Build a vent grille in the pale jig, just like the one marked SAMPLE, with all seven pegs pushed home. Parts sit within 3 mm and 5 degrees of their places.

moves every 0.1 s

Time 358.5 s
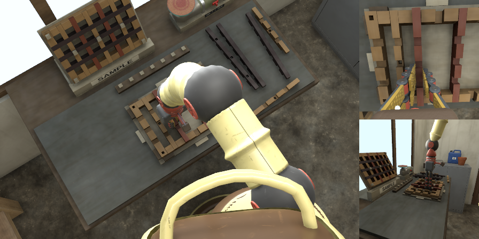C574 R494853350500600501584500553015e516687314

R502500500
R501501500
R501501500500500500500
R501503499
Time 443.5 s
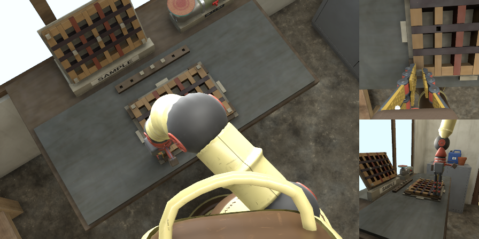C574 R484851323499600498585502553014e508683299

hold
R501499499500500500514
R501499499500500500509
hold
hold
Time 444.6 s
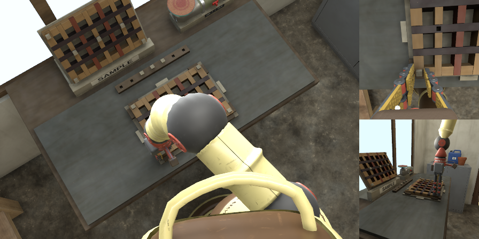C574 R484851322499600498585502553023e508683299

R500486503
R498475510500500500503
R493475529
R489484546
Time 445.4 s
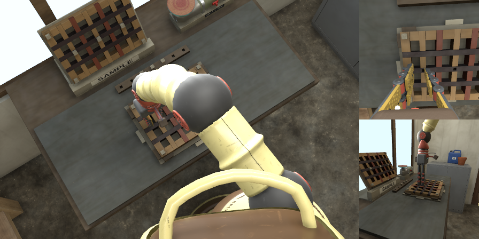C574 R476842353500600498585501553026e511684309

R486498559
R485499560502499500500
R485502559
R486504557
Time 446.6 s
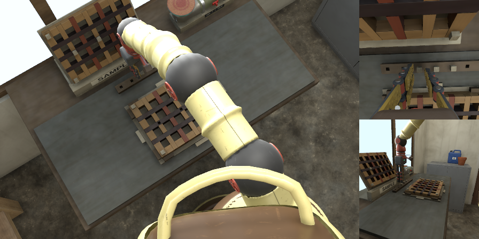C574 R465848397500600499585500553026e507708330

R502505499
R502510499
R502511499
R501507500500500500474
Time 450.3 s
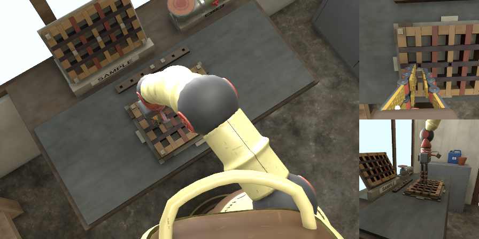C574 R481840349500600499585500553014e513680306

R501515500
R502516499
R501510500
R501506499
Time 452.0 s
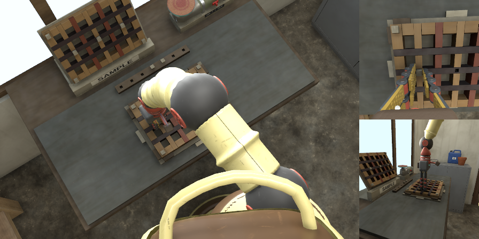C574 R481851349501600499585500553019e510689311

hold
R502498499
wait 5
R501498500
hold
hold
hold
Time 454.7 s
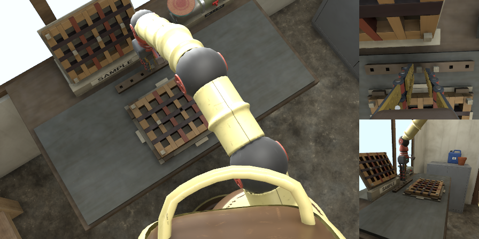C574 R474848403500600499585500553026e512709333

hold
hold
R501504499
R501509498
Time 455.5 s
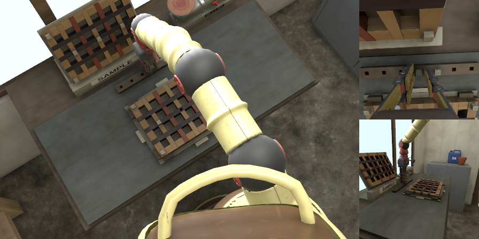C574 R474854403501600500585500553025e511712334

R501499499
hold
hold
hold
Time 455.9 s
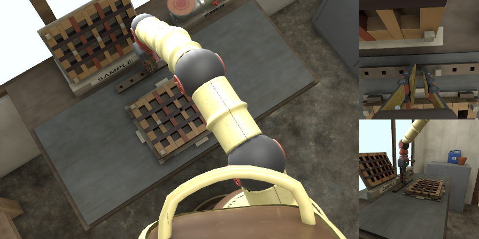C574 R474854403501600499585500553014e511713335

hold
R501490499
R501481499
R501470499
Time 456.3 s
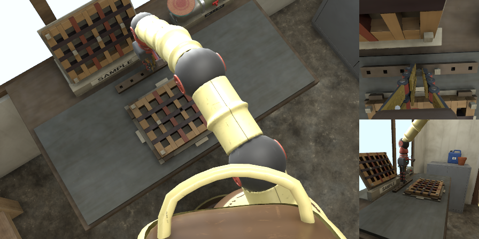C574 R474851403500600500585500553014e512710334

R504466495
R512466481
R523472464
R531481452
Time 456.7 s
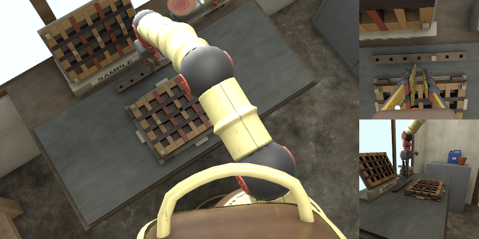C574 R479838396500600500585500553014e516696327

R534488447
R535496445
R534501447
R530505454
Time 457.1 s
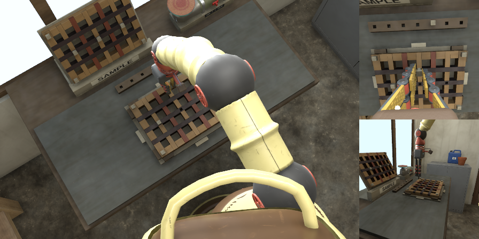C574 R492836373500600500585500553014e522682317

R524506463
R516507475
R510508484
R505505493
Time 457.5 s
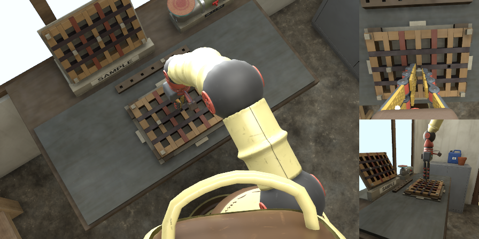C574 R499839362500600500585500553014e524680314

R503501497
R502498499500499500500
hold
hold
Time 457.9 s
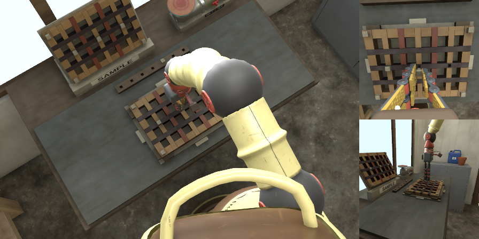C574 R500840361501600499584500554014e524680314

R501507499499500500500
R501515499
R501516499
R501510500
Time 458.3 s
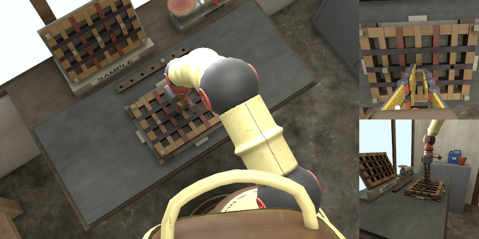C574 R500845361501600498584500554014e523684317

R501506499
R501505499
R501505499
R501506499
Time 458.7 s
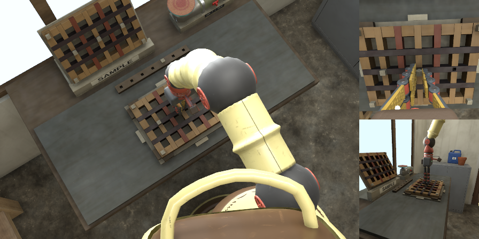C574 R500848361501600498584500554014e522687318

R501507499
R501506499
R501503500
hold
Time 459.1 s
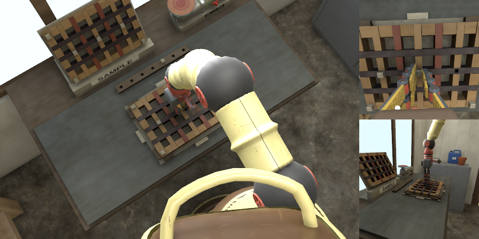C574 R500851361501600498584500554014e522689319

hold
R501500499500500500514
R501500499500500500509
hold
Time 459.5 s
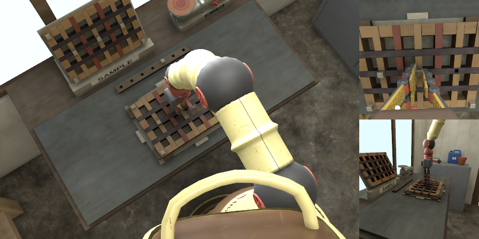C574 R500851361501600498584500554014e522689319

hold
hold
hold
hold
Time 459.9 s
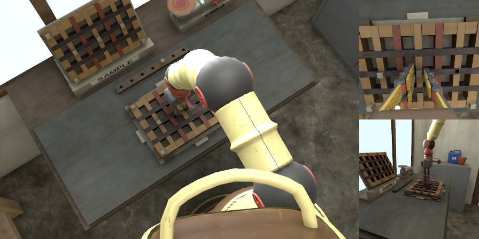C574 R500851361501600498584500554023e522689319

hold
R500485503
R498474509500500500504
R491473528
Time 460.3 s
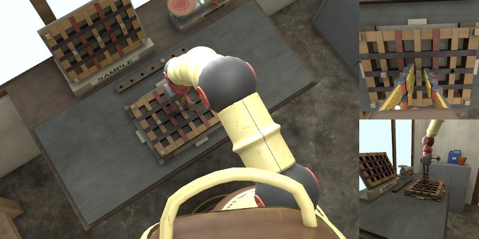C574 R499845364501600499584500554023e523686318

R486482544
R481490557
R480496560
R480500559501501501500
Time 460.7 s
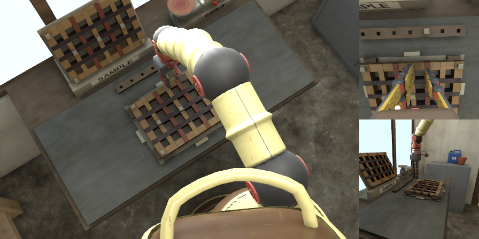C574 R491842388501600498584500554027e521692326

R482501556
R485504547502500501500
R488508537
R493512522
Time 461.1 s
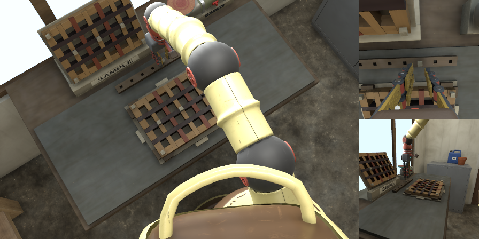C574 R484846407501600498585501553027e518705335

R497512510
R500507501
hold
hold
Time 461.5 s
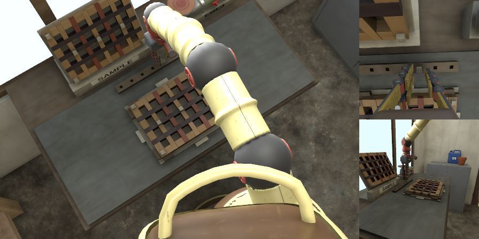C574 R484849409500600499585500553027e517710337

hold
R501505499
R501510499
R501511499
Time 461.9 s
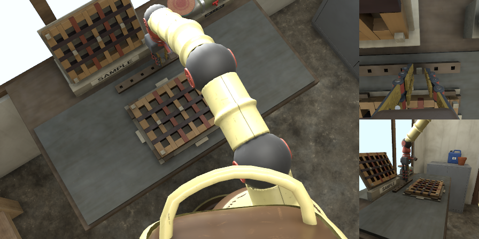C574 R484852409500600499585500553027e517711337

R501507499501500500474
R502503499
R501500498
R501499499
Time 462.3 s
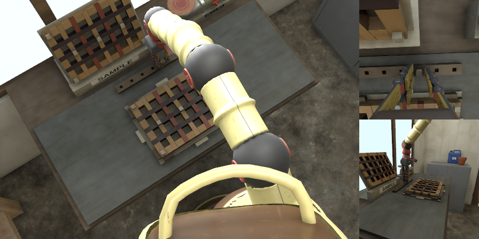C574 R484854409500600500585500553025e517713338

hold
hold
hold
hold
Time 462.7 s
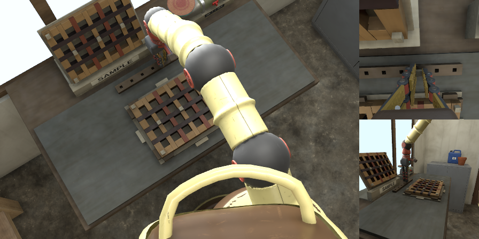C574 R484854409500600500585500553014e517713338

hold
R501490499
R501480499
R501469499
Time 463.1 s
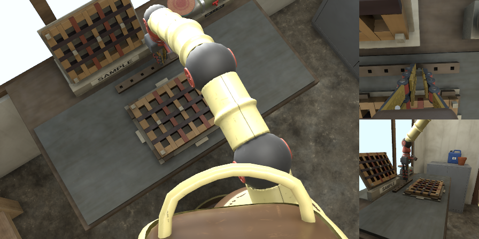C574 R484849409500600500585500553014e517710337

R504465496
R517466484
R531472470
R542482459
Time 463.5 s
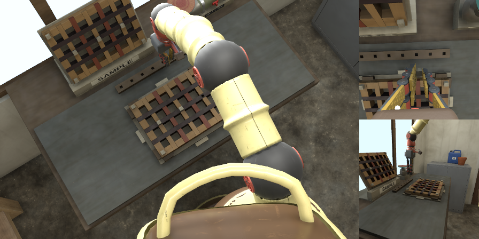C574 R492837401500600501585500553014e522696331

R547489455
R548497453
R546500456
R540504461
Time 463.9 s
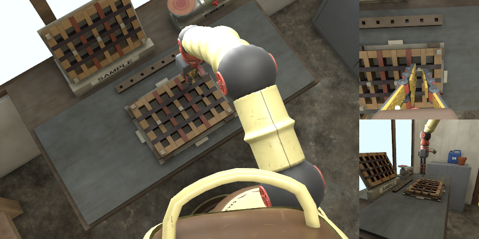C574 R511836382499600501585500553014e532683322

R533507468
R523509478
R514508487
R507504494
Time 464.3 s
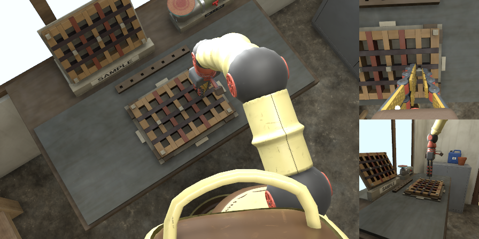C574 R519840374500600500585500553014e536681320

hold
R501498499
hold
R501500499
R502507499501500501500
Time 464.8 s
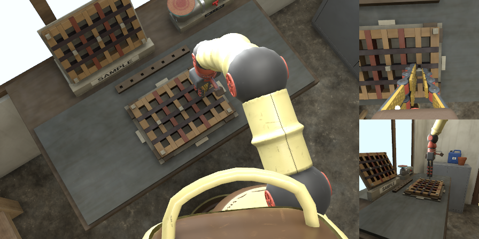C574 R519840373500600500585500553014e536682320

R502514499
R502515499501500501500
R501511499
R501507499
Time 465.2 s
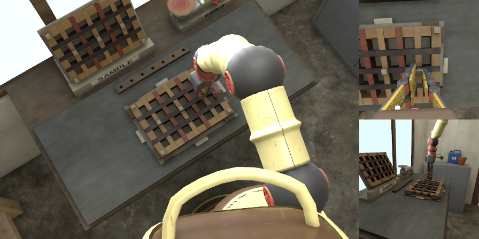C574 R519846374499600501585500553014e536686323

R501505498
R501508498
R501511498
R501509500
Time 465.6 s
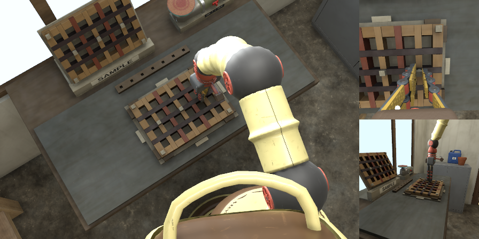C574 R519850373499600501585500553014e535688324

R501505500
hold
hold
R502498498
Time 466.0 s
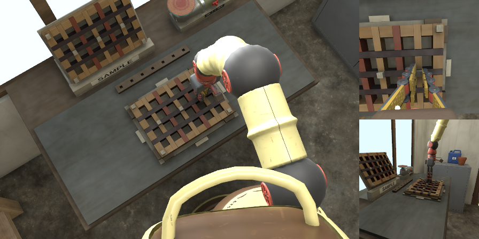C574 R519851373499600501585500553014e535689325

hold
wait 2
R501498499500500500514
R501498499500500500509
hold
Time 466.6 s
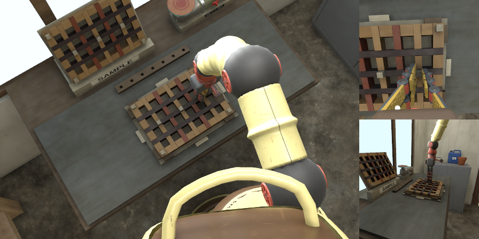C574 R519851373499600501585500553014e535689325

hold
hold
hold
hold
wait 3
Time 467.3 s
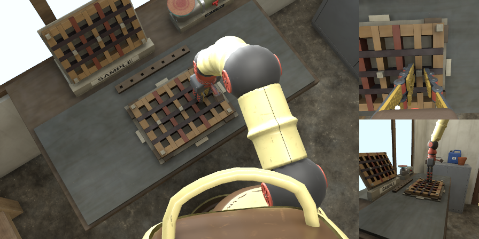C574 R519851373499600501585500553023e535689325

R501487499
R501473499500500500540
R504459496500500500540
R507454490500500500540
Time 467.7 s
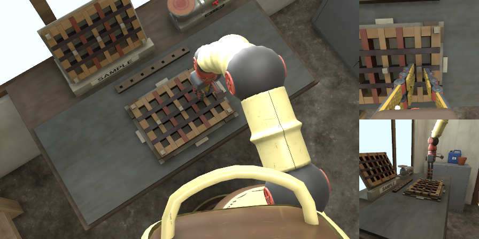C574 R520842373499600501585500553023e536682320

R508454488500500500540
R507459490500500500540
R506468493499500500540
R504477495499500500540
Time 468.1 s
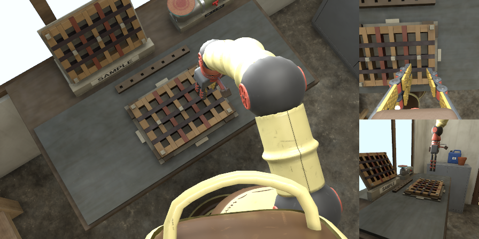C574 R522825369499600502585500553040e540670310

R503487496499500500540
R502494498499500500540
R501498499499500500533
R501499499500500500500
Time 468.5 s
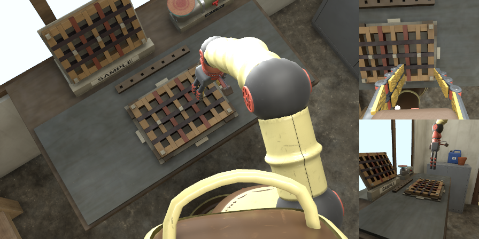C574 R523822368499600501585501553075e541668309

hold
hold
R501498499
hold
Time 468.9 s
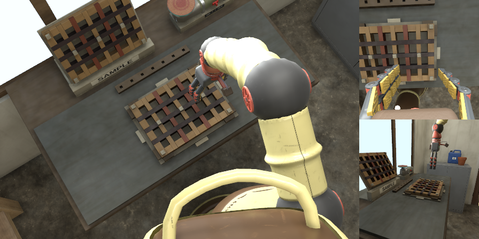C574 R523823368499600501585500553090e541668308

hold
hold
hold
hold
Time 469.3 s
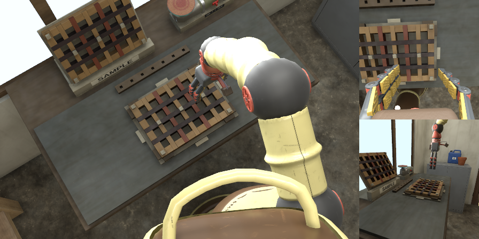C574 R523823368499600501585500553090e541668308

hold
hold
hold
hold
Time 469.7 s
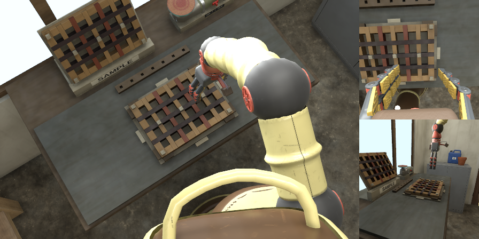C574 R523823368499600501585500553090e541668308

done
